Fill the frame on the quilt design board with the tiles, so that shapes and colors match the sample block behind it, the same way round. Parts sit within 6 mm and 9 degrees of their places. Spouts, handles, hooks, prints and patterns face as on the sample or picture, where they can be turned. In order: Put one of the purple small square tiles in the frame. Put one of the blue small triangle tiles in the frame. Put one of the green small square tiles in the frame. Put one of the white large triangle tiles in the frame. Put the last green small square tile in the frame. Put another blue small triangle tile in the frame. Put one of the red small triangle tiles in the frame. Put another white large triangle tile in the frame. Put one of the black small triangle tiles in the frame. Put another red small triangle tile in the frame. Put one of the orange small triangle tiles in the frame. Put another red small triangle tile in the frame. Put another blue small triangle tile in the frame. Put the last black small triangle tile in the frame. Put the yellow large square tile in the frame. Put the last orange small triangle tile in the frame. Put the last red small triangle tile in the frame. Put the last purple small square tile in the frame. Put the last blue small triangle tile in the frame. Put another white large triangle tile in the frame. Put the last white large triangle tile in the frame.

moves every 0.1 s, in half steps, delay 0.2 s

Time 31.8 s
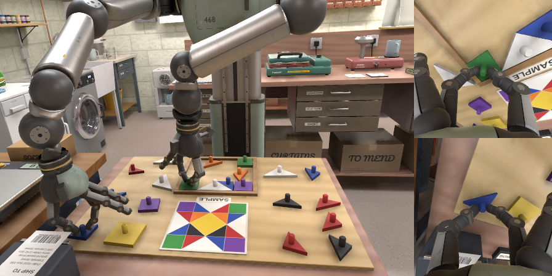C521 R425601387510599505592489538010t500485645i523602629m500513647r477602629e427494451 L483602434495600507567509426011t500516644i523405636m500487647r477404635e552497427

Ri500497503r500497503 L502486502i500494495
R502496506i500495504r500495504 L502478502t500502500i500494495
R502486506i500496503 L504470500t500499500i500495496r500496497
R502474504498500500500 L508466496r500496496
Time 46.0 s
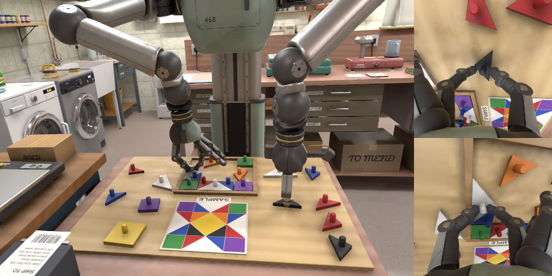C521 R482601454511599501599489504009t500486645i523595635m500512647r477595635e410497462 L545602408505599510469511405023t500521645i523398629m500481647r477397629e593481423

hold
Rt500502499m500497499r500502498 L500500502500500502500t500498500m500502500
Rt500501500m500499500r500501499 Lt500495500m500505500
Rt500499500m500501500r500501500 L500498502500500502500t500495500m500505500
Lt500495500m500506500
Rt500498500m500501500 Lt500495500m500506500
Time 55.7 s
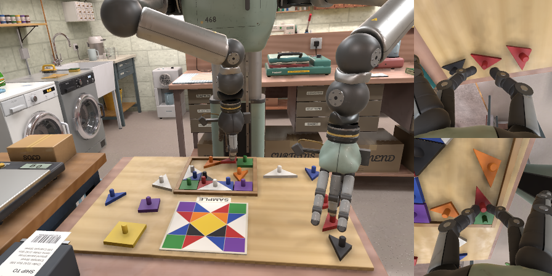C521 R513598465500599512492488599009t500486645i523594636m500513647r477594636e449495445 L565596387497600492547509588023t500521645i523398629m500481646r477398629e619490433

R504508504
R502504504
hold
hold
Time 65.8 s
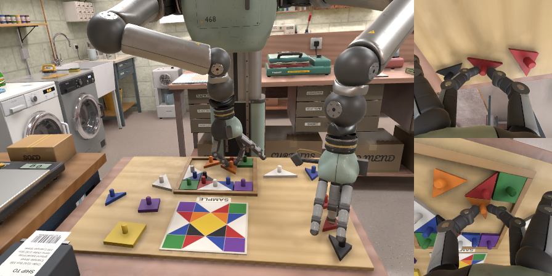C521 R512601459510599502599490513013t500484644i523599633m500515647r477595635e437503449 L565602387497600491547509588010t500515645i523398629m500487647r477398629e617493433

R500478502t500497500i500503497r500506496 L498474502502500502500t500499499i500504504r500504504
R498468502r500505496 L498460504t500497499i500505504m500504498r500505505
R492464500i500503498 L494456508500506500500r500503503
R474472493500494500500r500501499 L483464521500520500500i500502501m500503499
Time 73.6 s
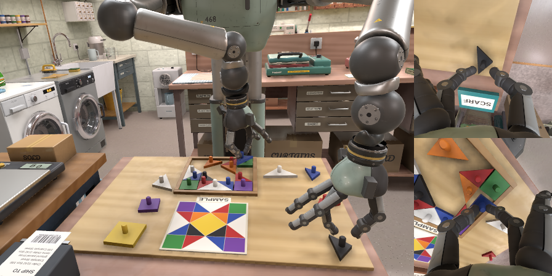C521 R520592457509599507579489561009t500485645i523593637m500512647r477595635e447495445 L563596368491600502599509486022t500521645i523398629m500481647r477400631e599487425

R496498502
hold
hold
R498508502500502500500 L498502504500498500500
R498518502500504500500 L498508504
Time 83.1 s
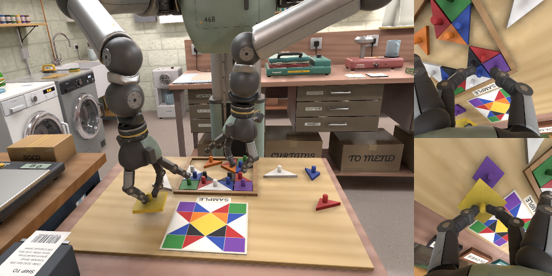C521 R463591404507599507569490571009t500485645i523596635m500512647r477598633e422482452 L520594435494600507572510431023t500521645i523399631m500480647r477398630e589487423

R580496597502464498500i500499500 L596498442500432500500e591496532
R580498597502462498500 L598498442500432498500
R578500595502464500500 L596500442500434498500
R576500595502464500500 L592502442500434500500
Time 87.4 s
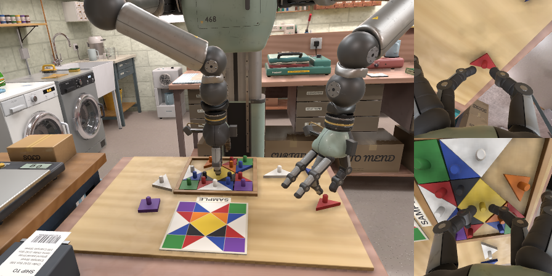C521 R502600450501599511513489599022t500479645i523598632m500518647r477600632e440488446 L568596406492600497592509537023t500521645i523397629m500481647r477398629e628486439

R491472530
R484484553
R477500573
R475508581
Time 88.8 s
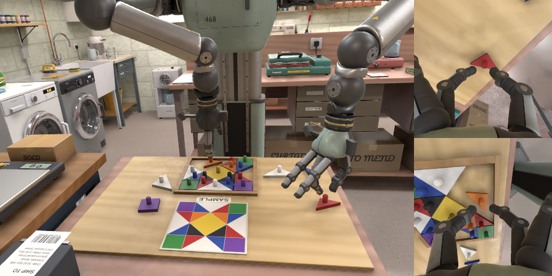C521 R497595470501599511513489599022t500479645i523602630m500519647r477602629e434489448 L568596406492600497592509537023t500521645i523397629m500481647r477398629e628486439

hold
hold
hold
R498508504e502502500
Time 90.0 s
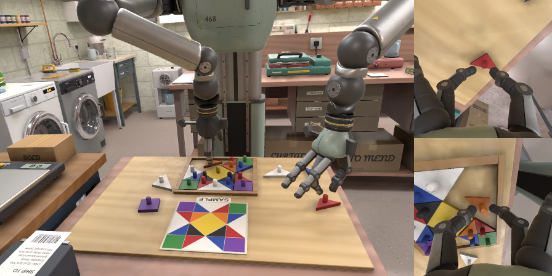C521 R497600469501599511514489598022t500479645i523602630m500519647r477602629e434492448 L568596406492600497592509537023t500521645i523397629m500481647r477398629e628486439

hold
Rt500502500m500498500
R498500502500500502500t500505500m500495500
hold
R498498502t500505500m500495500
Rt500505500m500495500
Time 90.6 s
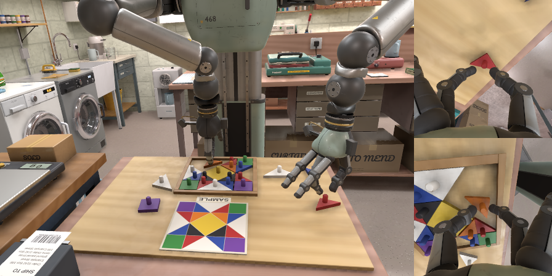C521 R497601469501599511514489598017t500481645i523602630m500516647r477602629e435492448 L567596406492600497592509537023t500521645i523397629m500481647r477398629e628486439

R498496502t500505500m500495500
R498488502t500502500m500498500
R498476502500500498500t500502499i500499500m500496498r500498501
R498464496500496498500t500501499i500498502r500496503
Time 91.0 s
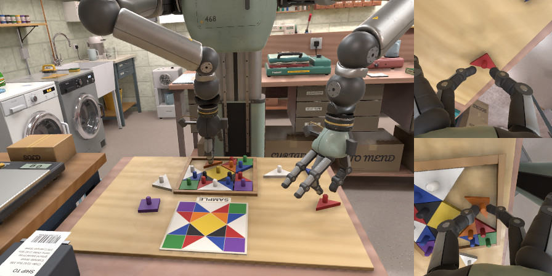C521 R497600469500599511514489598010t500486645i523602630m500513647r477602629e435491448 L568596406492600497592509537023t500521645i523397629m500481647r477398629e628486439

R496462488500490498500t500503499i500498502m500494498r500495504
R491472468498478500500i500495504m500495499
R486486457500470500500i500498502r500497503
R491494468500478500500
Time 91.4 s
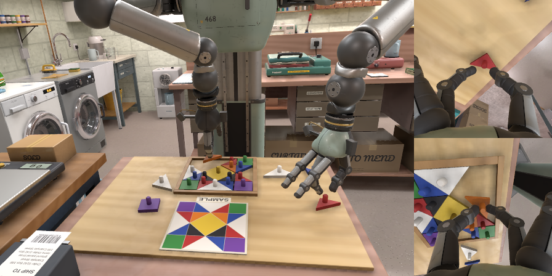C521 R496593467501599511509489599009t500485645i523601631m500512647r477598632e433485448 L568596406492600497592509537023t500521645i523397629m500481647r477398629e628486439

Ri500499501r500498502
R498500500500498500500i500499500r500499501
Rr500500499
Rr500502498
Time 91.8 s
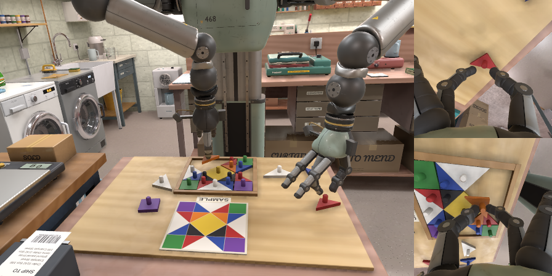C521 R495592461500599511496489599009t500485645i523599633m500512647r477596634e433483448 L568596406492600497592509537023t500521645i523397629m500481647r477398629e628486439

R498500504r500501499
R498510504r500499501 L498504502
R498520504 L498510504
R498524502 L498514504
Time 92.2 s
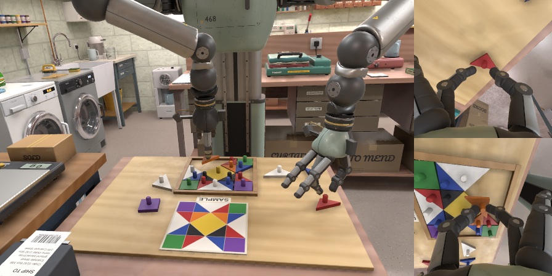C521 R495593462499599511496489599009t500485645i523594637m500512647r477597634e433484448 L568596406492600497592509537023t500521645i523397629m500481647r477398629e628486439

R498524502 L498516502
R498522502 L500516502
R498516502 L500514502
R500512498 L498508502
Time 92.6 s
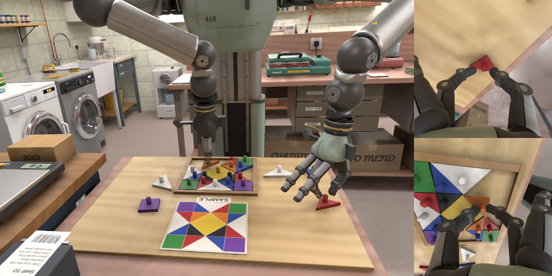C521 R495598462499599511496489599009t500485645i523593637m500512647r477595635e433488448 L567600406492600497592508537023t500521645i523397629m500481647r477398629e628488439

R502510494 L498504502
L498500502
hold
hold
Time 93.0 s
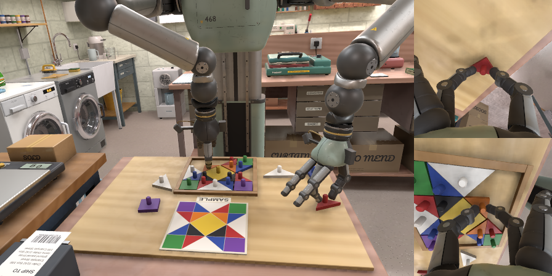C521 R495601461499599511496489599009t500486645i523593637m500512647r477595636e434489448 L568602406492600497592509537023t500521645i523397629m500481647r477398629e627489438

Rt500502499i500503498m500497499 L498498502498500500500t500497500m500504500
Rt500501500i500501500m500499500 Lt500495500m500505500
Rt500499500m500501500 Lm500505500
Lt500495500m500505500
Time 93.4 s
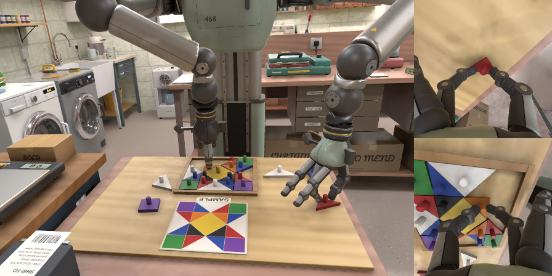C521 R495601461499599511496489599009t500486645i523594637m500512647r477595636e434489448 L567602406492600496592509537020t500520645i523397629m500482647r477398629e627489438

Rt500498500i500499501m500501500 Lt500495500m500505500
Rt500498500i500497502m500501500 L498496504t500495500m500505500
R498496502t500494500i500499501m500505499 L498486502t500499500m500502499
R498492502t500491500i500505496m500506499r500504497 L500474502t500499499i500503503m500504498r500502502
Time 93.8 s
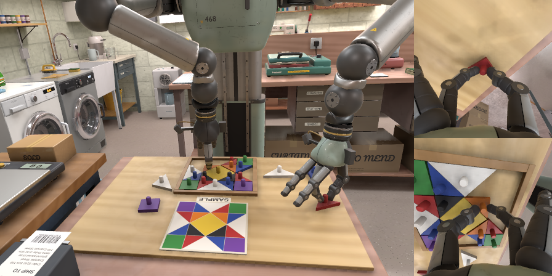C521 R495601460499599511496489599012t500485645i523593637m500514648r477595636e434489448 L567602406492600496592509537010t500515645i523397629m500487647r477398629e627489439

R498486502t500494500i500508493m500505499r500506495 L498462502502502500500i500505504r500504503
R498478502t500498500i500506495r500506495 L494456506t500497499i500506505m500505499r500505504
R498470502i500507494m500501500e496474498 L479464517500508500500i500504503
R496466498500502500500i500507494r500503498 L459478532500518500500i500503502r500503502
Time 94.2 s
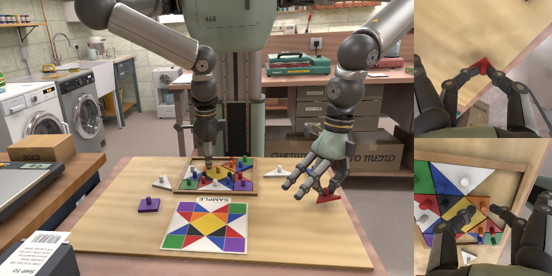C521 R495598460500599511496489599024t500478645i523596635m500519647r477600632e433487448 L567595406492600497593509536009t500515645i523402633m500488647r477401632e629486439

R483474483500506500500i500504497 L434488549500530500500e463494473
R464484461500510500500i500503497 L414496561500538500500
R443492434500514500500r500501499 L403500568500540498500
R429496417500518500500 L401500572500542498500
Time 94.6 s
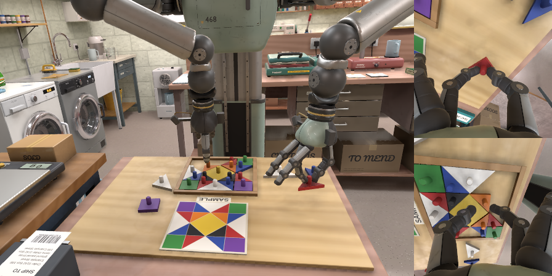C521 R493593457500599511499489599024t500479645i523601631m500520647r477602630e431483448 L557592414491600498597509521009t500515645i523404635m500488647r477404634e625485437

R422498405500520500500 L401498574500544500500
R420500401498522500500e463486519 L403498574500544502500e407506466
R418500401498522500500e473492515 L401498574500544502500
R420500403498522500500e482498509 L401498572500544500500
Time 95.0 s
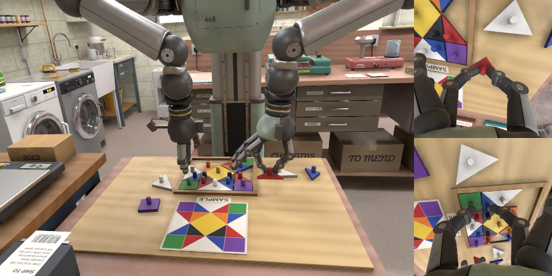C521 R478592438501599511512489599024t500479645i523603629m500520647r477601630e421480452 L535592428492600501599508489009t500515645i523405635m500488647r477405635e609487428

R429506413498520500500e496502500 L403498572500542500500
R439510426498516500500 L403498572500542500500
R462508453500510500500 L403500574500544500500
R483504477 L405500572500542500500
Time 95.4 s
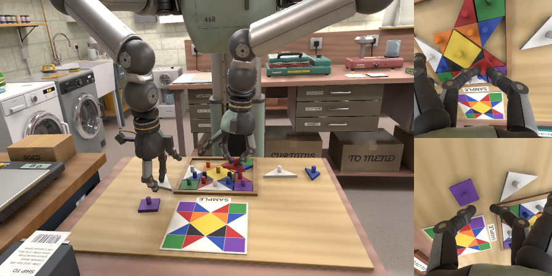C521 R460594416504599510529489595024t500479645i523603629m500520647r477601630e417479455 L511592445493600504588509454009t500515645i523405635m500488647r477405635e579489422

R494502492498502500500 L416502565500538502500
L430504555500532502500
L453504536500520502500
L477504519500510500500
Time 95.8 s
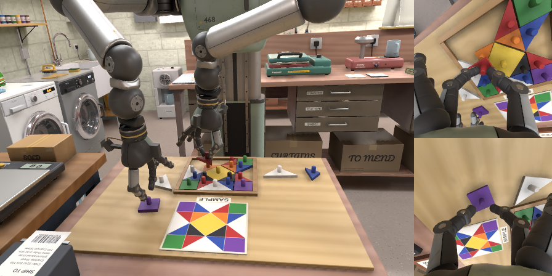C521 R457595413504599510531489595024t500479645i523603629m500520647r477601630e417480454 L492593459494600506571509431009t500515645i523405635m500488647r477405635e556492425

R504498502500500502500 L494502506500504500500
hold
L502498502
hold
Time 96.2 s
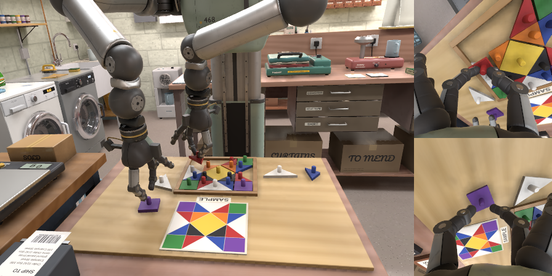C521 R457595413504599510531489595024t500479645i523603629m500520647r477601630e418480454 L488594461495600507568509427009t500515645i523405635m500488647r477405635e552493426

hold
hold
R504498502 L504500502
L506500500
hold
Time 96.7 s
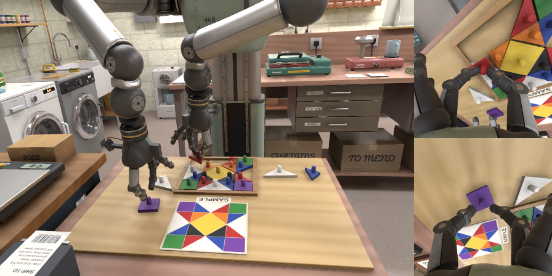C521 R457595413504599510531489595024t500479645i523603629m500520647r477601630e418480454 L488594461494600507568509427009t500515645i523405635m500488647r477405635e552493426

hold
hold
R502504502 L500508502500504500500e494500502
R502510502 L500520500500506500500e496504502
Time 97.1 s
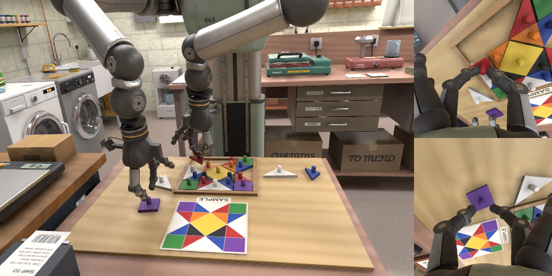C521 R457595413504599510531489595024t500479645i523603629m500520647r477601630e418480454 L489594461494600507568509427009t500515645i523405635m500488647r477405635e553493426

R502516502 L502526500
R502518502 L502526502
R502516502 L502520502
R500512502 L502516502
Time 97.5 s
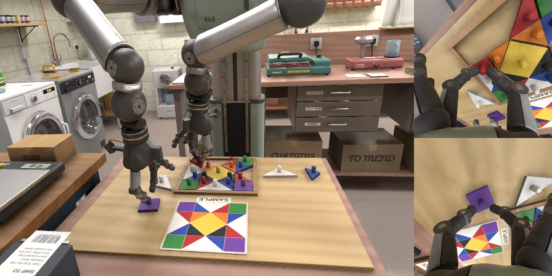C521 R457598413504599510531489595024t500479645i523603629m500520647r477601630e419482454 L489598461495600507566509425009t500515645i523405635m500488647r477405635e551495427

R500508502 L502512500
R502504502 L502508500
L502504500
hold
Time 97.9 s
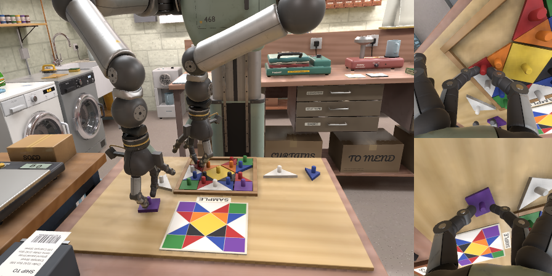C521 R457601413504599510531489595024t500479645i523603629m500520647r477601630e419484453 L489602460495600507566509425009t500515645i523405635m500488647r477405635e551497427

hold
Rt500504500m500496500 Lt500499500m500503499
R500498502500498502500t500506500m500495500 Lt500501500m500501500
Rm500495500 Lm500499500
Rt500506500m500495500
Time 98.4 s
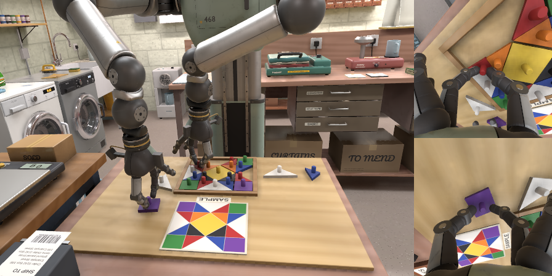C521 R457601413503599510531489595021t500480645i523603629m500518647r477601630e419484453 L489602460495600507566509425009t500514645i523405635m500488647r477405635e551497427

Rt500506500m500495500 Lt500502500m500499499
Rt500506500m500495500 Lt500503501m500499500
Rt500501499m500498499r500501499 L502498502t500507501m500495500
R502496502t500502499i500497502m500496498r500499500 L502494502t500510501i500496497m500494500r500496497
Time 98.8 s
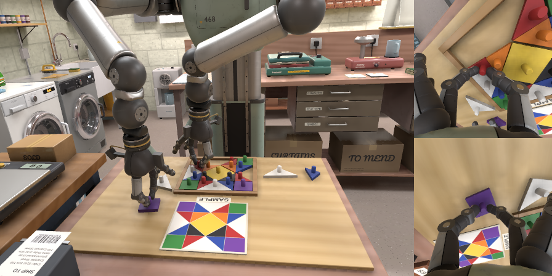C521 R457601413503599510530490595010t500486646i523603629m500513647r477601630e420484453 L489602460495600507566509425011t500515644i523405635m500486647r477405635e551497427

R502486502i500495504r500499501 L502486502t500510500i500495496r500495496
R502474502500502498500t500504499m500495499r500499501 L502478502t500505500i500494496m500498499r500494496
R502462504 L504470502t500499500i500496497r500496497
R504458508i500497502 L508466500
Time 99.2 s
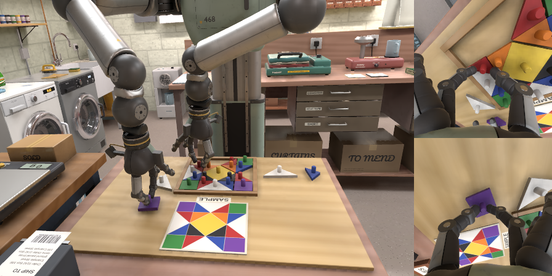C521 R457598413503599510531489595009t500486645i523599632m500513647r477599633e419482454 L489600460495600507566509426025t500524645i523400631m500481647r477400631e552496427

R513464522 L526472495i500499499r500499499
R524478543500502500500 L552482490500498500500
R537488569500506500500 L583492483500494500500e579484481
R547494588500508500500t500503499i500500501m500495498r500499501 L607498480500492500500
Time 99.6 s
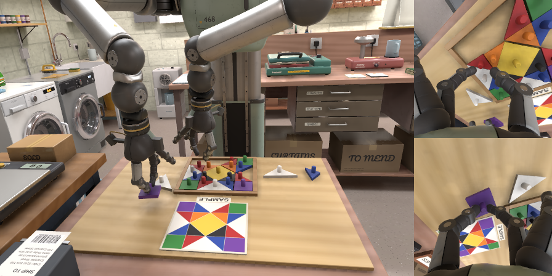C521 R459591418504599510531490594009t500487645i523596634m500513647r477599632e415478456 L494594459495600507567509426022t500521645i523398629m500481646r477398629e558492425

R552498600500506500500e486504509 L619498477500492500500
R552498604502506500500 L625500475500494500500
R552498604502508500500 L623500475500494500500
R554500606500508500500 L625500475500492500500
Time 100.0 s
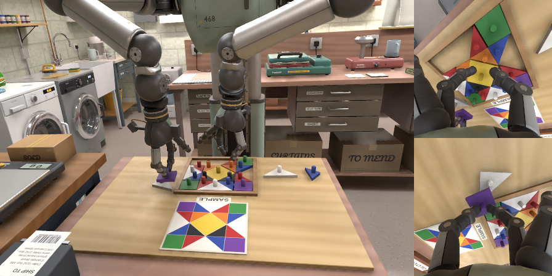C521 R470591438504599509536490593009t500487645i523596634m500513647r477598633e411479458 L518594454494600507570509429022t500521645i523398629m500481646r477397629e582489422

R552500606500508500500e516518489 L623498473500492500500e637478533
R550502604502508500500 L621500473500492500500
R546504594502506500500 L623500475500492498500
R539504579500506500500 L621502475500492498500
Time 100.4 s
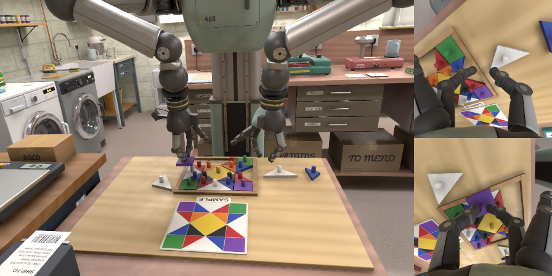C521 R479591457504599509541490591009t500487645i523596635m500513647r477598633e413482457 L542594449493600507574510433022t500521645i523398629m500481646r477397629e605486427

R526504551 L607506478500494500500
R513504528 L589508480500494500500e585506571
R502502512 L558508488e550512548
L528508495e521506521
